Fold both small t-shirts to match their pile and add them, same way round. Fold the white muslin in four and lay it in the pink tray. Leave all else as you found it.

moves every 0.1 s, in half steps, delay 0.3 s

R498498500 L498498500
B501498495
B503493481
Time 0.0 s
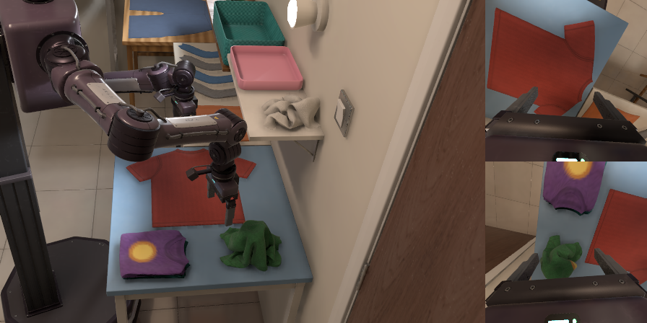C539 R507756508500600500455500589110e458658461 L472757602500600500455500589110e386728617

L498500500 B505487464
B507481450
B509477440
R498500498 B510476436
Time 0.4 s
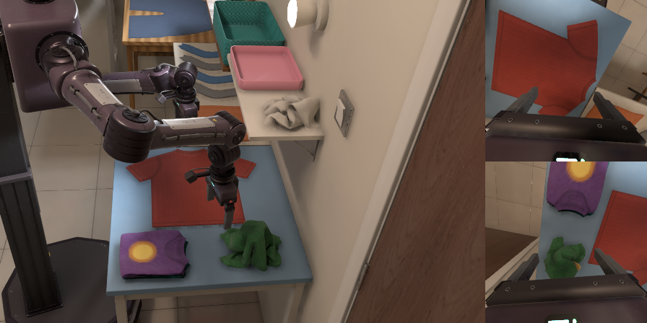C539 R506755499500600500460500591110e455658454 L476757595500600500460500591110e392728614

B509477439
B507480448
B505485460
B503492477
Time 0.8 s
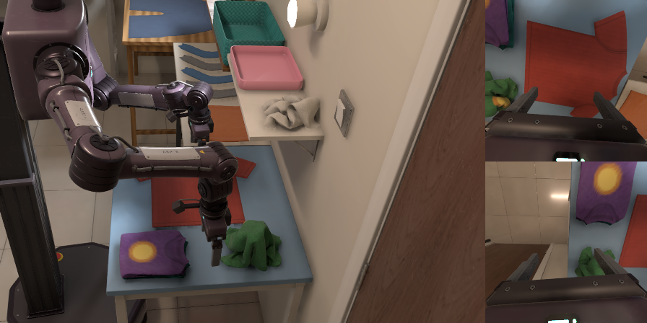C539 R501756466499600501477499597110e441659432 L489758566500600500477499597110e409728602

hold
hold
hold
hold
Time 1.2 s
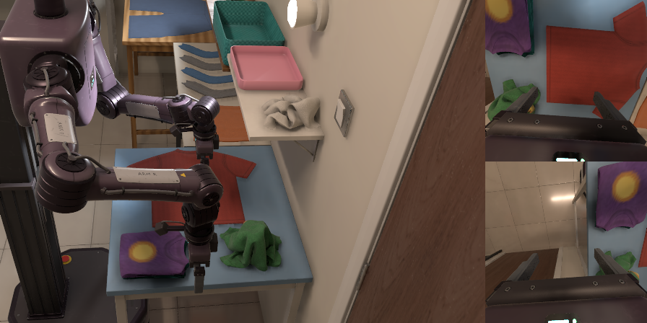C539 R496756453500600501485499599110e434658424 L492757553500600501485499599110e415728596

hold
hold
hold
hold
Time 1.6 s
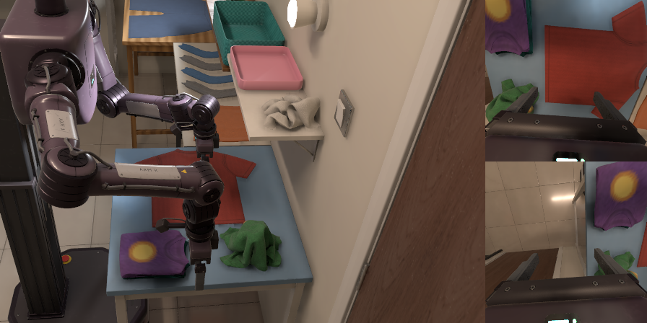C539 R496756454500600500485500599110e434658424 L492758554500600500485500599110e415728596

L497498505
hold
E507501
E530503
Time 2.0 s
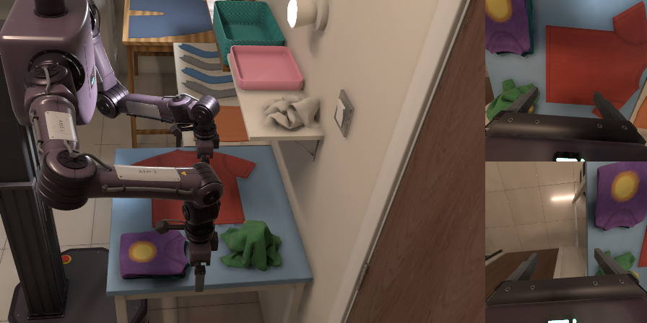C539 R496756453500600500485500599110e434658424 L492757554500600500485500599110e415728596

E559505
E582507
E585507
E565505
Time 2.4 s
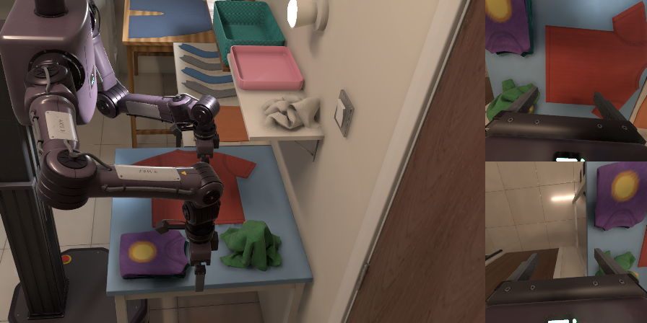C539 R496756453500600500485500599110e434658424 L492757554500600500485500599110e415728596

hold
hold
hold
hold
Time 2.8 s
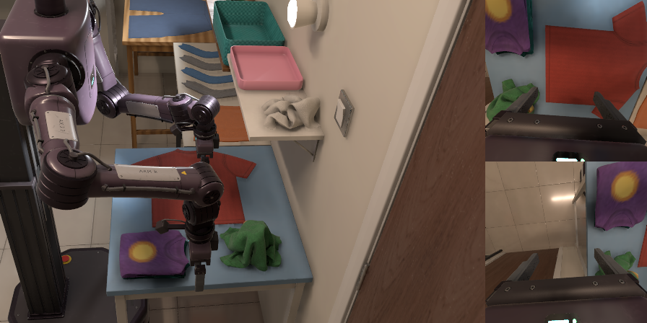C539 R496756453500600500485500599110e434658424 L492757554500600500485500599110e415728596

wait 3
L500498502500500498500
L510494504503504492500
L523486508509510481500
L537476510513518470500
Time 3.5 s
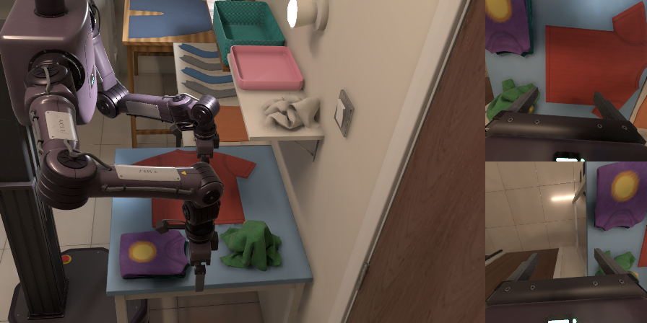C539 R496756453500600500485500599110e434658424 L492757554500600500485500599110e415728596

L547466507514526460500e522494542
L553458500518536452500e524490552
L546456489520544448500e530484567
L532458479518554450500
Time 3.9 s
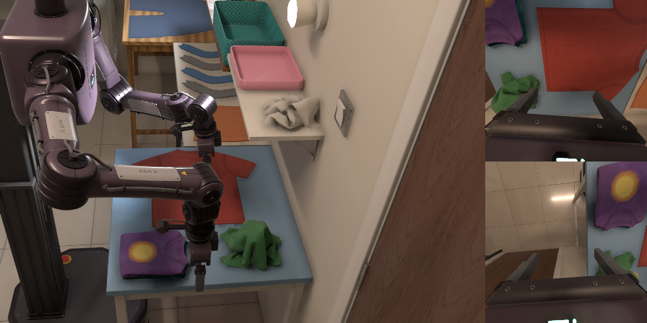C539 R496756453500600500485500599110e434658424 L500753556522597508497493600110e419727603

L509470471517562454500
L479492468518568464500e530460594
L445520475520572477500e524452593
L412548492519574493500e516448594
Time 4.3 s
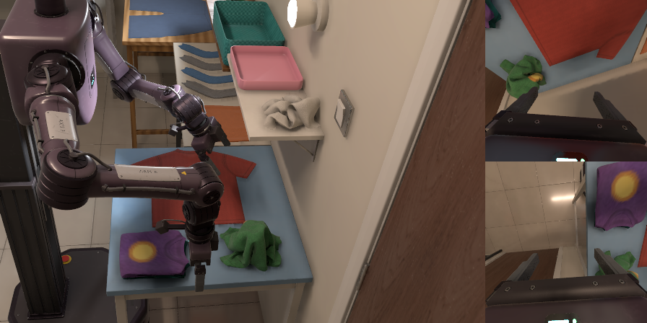C539 R496756453500600500485500599110e434658424 L507744551559581504530473592110e425722621

L385574521521570509500e506442590
L364588556525562524500e499440585
L351592586527552535500e492438578
L345584611528542543500e485440571
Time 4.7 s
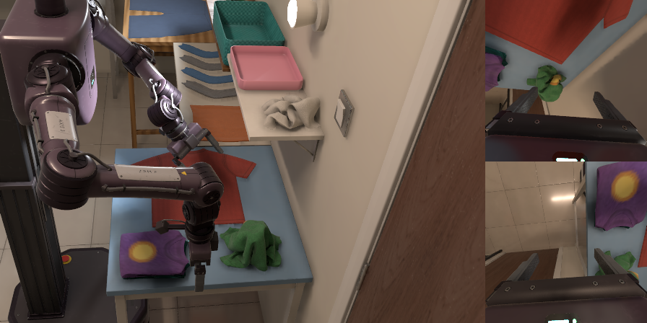C539 R496756453500600500485500599110e434659424 L490754549561577483570458558110e430710642

L347568626527532547500e482442562
L359548626525520546500e482448550
L375530616524512542500e484456538
L396514597521508536500e485466528
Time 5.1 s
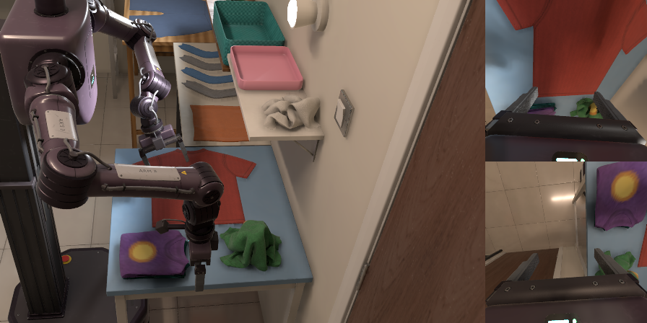C539 R496756453500600500485500599110e434659424 L457772572530594484594474524110e426696659

L422504575516506527500e489474519
L450500547511502518500e496486510
L476500523e502494502
hold
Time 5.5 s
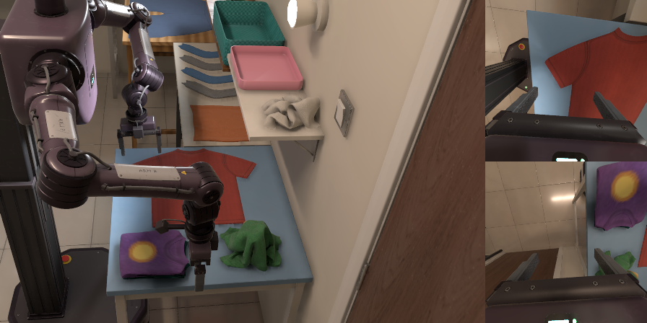C539 R496756453500600500485500599110e434658424 L435776593504600498599497515110e421688667

hold
R495498503500500500497 L500500498500500500497
R492500513500494500500
R488502526500488500492 L498502500500500500492
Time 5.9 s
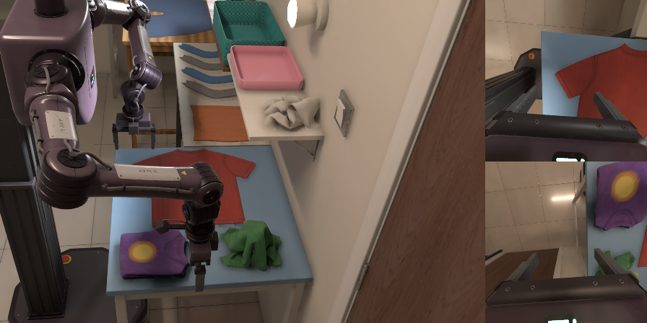C539 R496756453500600500485500599110e434659424 L432776596500600500599500515110e421687667

R481506544500480500500 L498506502
R475510557500474500486 L498508502500500500494
R474510563500472500500 L498508502
R474512565500472498494 L498508502500502498494
